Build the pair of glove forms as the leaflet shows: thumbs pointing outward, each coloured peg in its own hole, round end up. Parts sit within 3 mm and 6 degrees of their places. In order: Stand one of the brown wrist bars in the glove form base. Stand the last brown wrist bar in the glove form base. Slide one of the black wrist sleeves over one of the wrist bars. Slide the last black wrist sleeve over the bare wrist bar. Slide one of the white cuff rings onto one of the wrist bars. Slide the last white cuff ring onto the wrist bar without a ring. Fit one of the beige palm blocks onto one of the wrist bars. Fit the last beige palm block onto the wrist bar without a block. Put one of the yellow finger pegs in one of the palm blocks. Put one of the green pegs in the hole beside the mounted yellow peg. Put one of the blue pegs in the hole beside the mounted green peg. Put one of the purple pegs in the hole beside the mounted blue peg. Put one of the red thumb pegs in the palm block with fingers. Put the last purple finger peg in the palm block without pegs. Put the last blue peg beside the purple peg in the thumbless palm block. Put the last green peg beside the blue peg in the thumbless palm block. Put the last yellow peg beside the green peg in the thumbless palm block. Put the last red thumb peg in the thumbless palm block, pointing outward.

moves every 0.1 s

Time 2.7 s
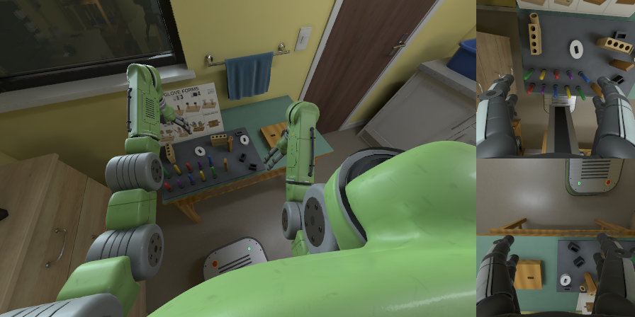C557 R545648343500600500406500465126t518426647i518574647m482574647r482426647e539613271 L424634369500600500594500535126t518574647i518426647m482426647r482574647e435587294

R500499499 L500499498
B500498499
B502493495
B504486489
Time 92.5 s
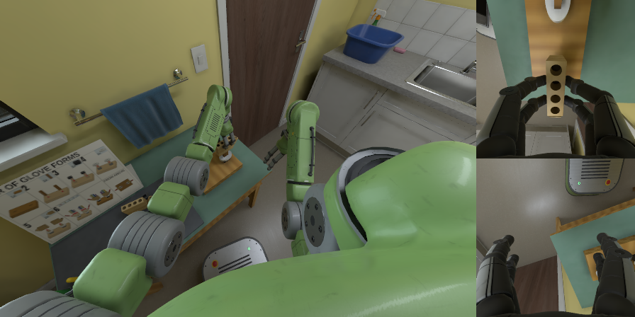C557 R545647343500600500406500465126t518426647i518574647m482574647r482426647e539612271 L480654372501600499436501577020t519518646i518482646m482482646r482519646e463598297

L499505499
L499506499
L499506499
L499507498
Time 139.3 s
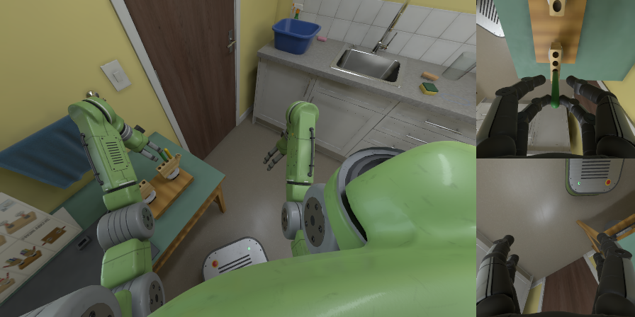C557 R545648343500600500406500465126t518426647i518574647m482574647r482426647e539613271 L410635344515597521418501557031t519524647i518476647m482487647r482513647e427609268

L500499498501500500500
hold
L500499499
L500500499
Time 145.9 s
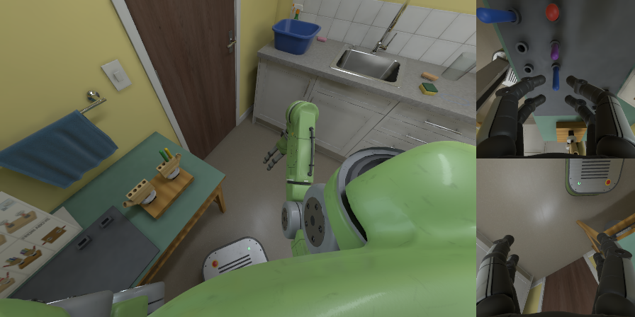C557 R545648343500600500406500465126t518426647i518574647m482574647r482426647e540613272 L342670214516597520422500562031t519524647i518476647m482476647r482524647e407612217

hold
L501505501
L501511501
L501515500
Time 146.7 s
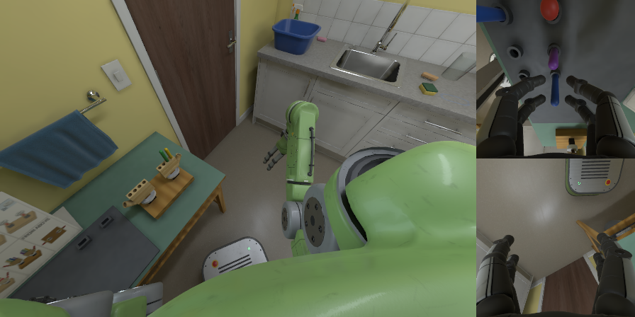C557 R546648343500600500406500465126t518426647i518574647m482574647r482426647e540613272 L342679214516597520421500562031t519524647i518476647m482476647r482524647e407617217

L501502500
hold
hold
Lm500508500r500491500
Lm500507501r500493501
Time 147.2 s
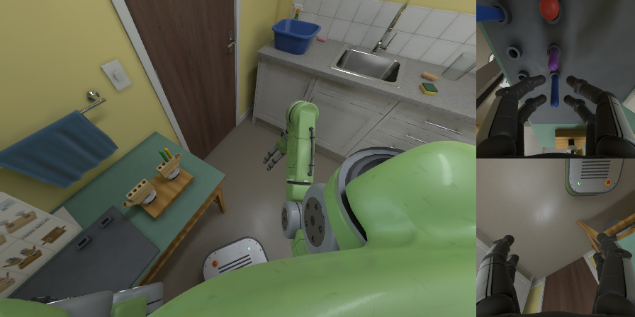C557 R545648343500600500406500465126t518426647i518574647m482574647r482426647e540613272 L342680214516597520421500561031t519524647i518476647m482477647r482522647e407617217

Lm500508500r500492500
Lm500508499r500492499
Lr500494499
hold
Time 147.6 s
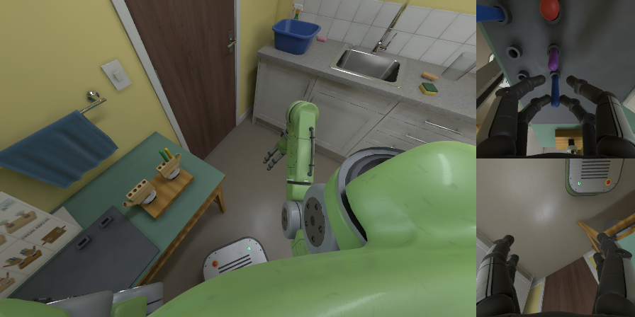C557 R545648343500600500406500465126t518426647i518574647m482574647r482426647e540613272 L342680214516597520421500561031t519524647i518476647m482486647r482514647e407617217

Lm500506499r500495499
Lm500509499r500492499
Lm500509498r500490498
Lm500511497r500489497
Lm500512495r500487495
Lm500513495r500488495
L501498500
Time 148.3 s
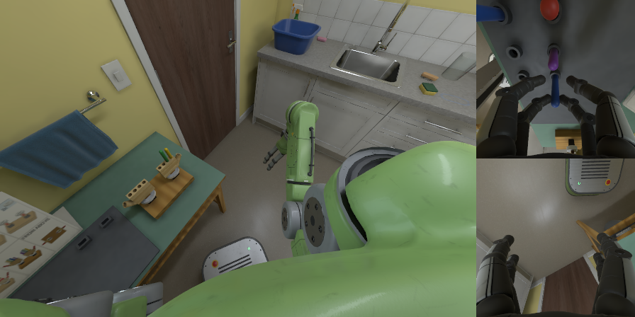C557 R545648343500600500406500465126t518426647i518574647m482574647r482426647e539613272 L342680214516597521421500561031t519524647i518476647m482487648r482513648e407617217

L501490500
L501482500
L501478503
L500479509
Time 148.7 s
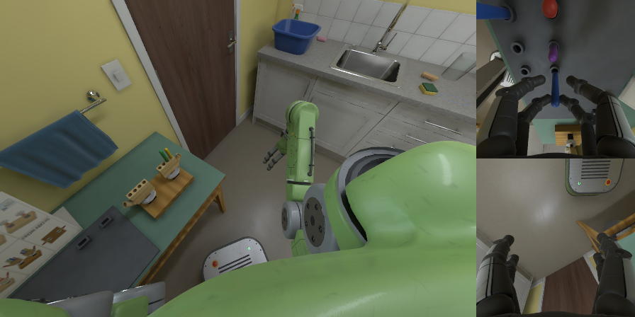C557 R545648343500600500406500465126t518426647i518574647m482574647r482426647e540613272 L342673215515597520421500561031t519524647i518476647m482487648r482513648e408615218

L500481523
L500483536
L501484545
L502484550
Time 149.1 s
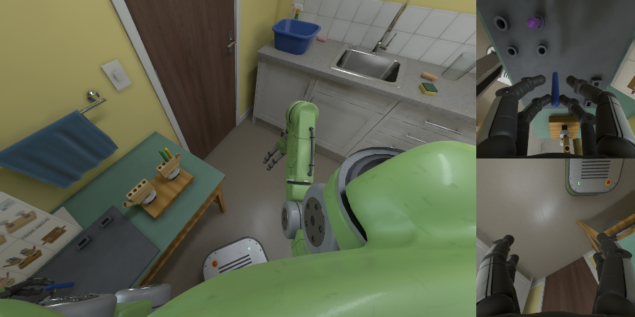C557 R545648343500600500406500465126t518426647i518574647m482574647r482426647e540613272 L342666231516597520421500561031t519524647i518476647m482487648r482513648e408613222

L504484552
L506485551500499500500
L509485551e504496516
L510485550501499500500
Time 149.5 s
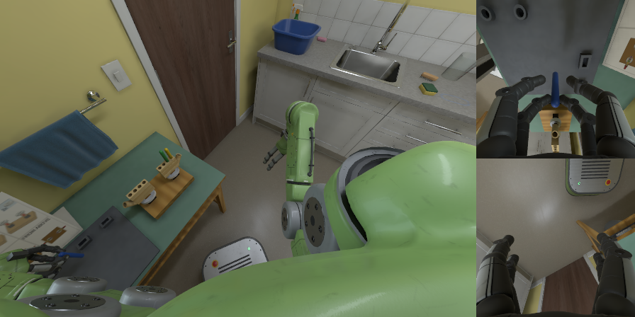C557 R545648343500600500406500465126t518426647i518574647m482574647r482426647e540613272 L344661251515597519421500561031t519524647i518476647m482487648r482513648e410612230

L512485550
L514484549
L517484549501499500500
L519485548
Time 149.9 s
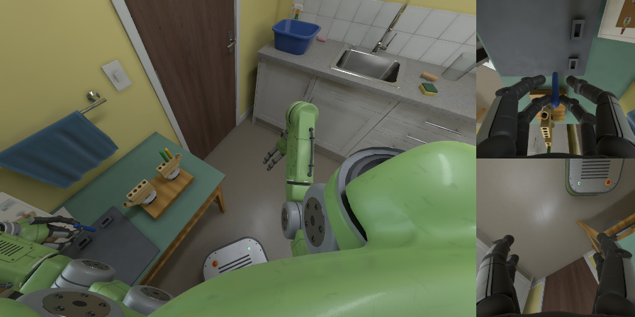C557 R546648343500600500406500465126t518426647i518574647m482574647r482426647e540614272 L350654275515597520420500560031t519524647i518476647m482487648r482513648e411611237

L522486547501499499500
L523485546e505496516
Re500501500 L526485545e507493515
L528485544501499500500e508495515
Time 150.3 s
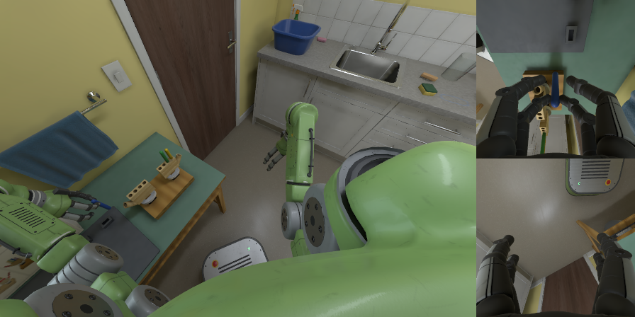C557 R546649343500600500406500465126t518426647i518574647m482574647r482426647e540614272 L361649295515597520419500559031t519524647i518476647m482487648r482513648e414610244

L530486542
L532486541
L534487540
L535487539501499499500
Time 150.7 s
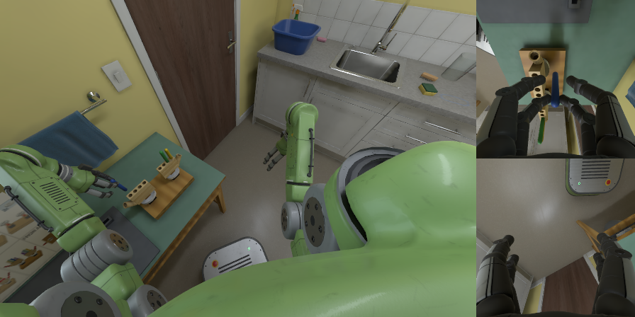C557 R546649343500600500406500465126t518426647i518574647m482574647r482426647e539614272 L372644311515597520419500558031t519524647i518476647m482487648r482513648e417610250

L537487537
L539488535
L541489534
L541489533501499500500
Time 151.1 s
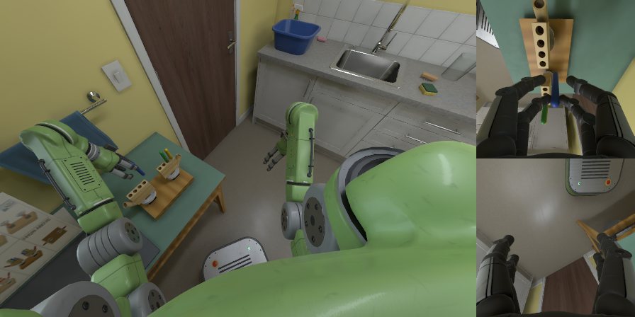C557 R545649343500600500406500465126t518426647i518574647m482574647r482426647e539614272 L389639327515597521418500558031t519524647i518476647m482487648r482513648e422609257

L541492529
L538494526
L530500519
L520502512
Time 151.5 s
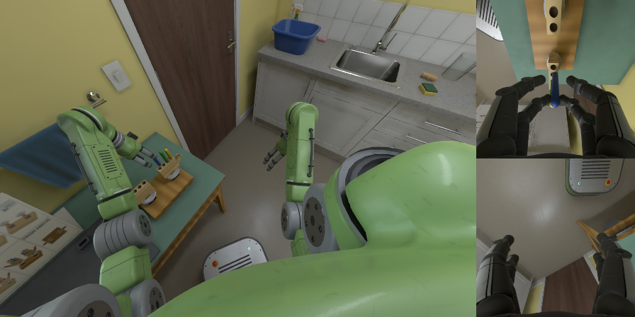C557 R545649343500600500406500465126t518426647i518574647m482574647r482426647e539614271 L405637339514597521418500557031t519524647i518476647m482487648r482513648e426610263

L510503505
Le501493499
hold
hold
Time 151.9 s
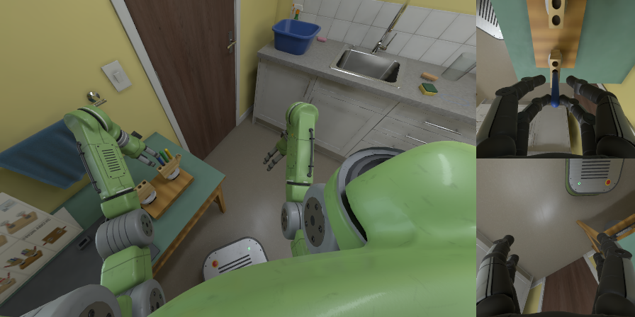C557 R545649343500600500406500465126t518426647i518574647m482574647r482426647e539614271 L407638340515597521418500557031t519524647i518476647m482487648r482513648e428610264

L501501498
L501504497501500500500
L501506498
L500506499
